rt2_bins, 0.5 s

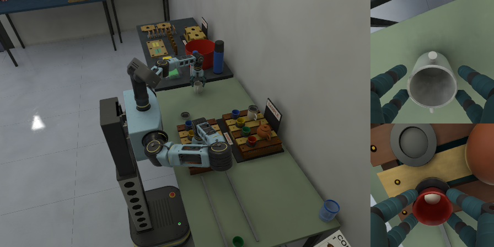R 305 -82 942, 0 0 -100, 95 -31 0, 34, tips 18 -25 130, 19 25 131, -19 26 131, -19 -26 131. L 494 594 909, 0 0 -100, 94 -34 0, 63, tips 18 40 131, 19 -40 131, -19 -39 131, -19 40 131. Base. Camera 46 -969 2072, 15 70 -70, 97 -25 -4

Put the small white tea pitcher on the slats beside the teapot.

0 128 128 127 128 128 128 180 128 128 128 128 130 128 128 131 129 128 125 129 128 128 127 128 128 128 158 128 118 128 128 138 128 128 138 128 128 118 128 128 128 128
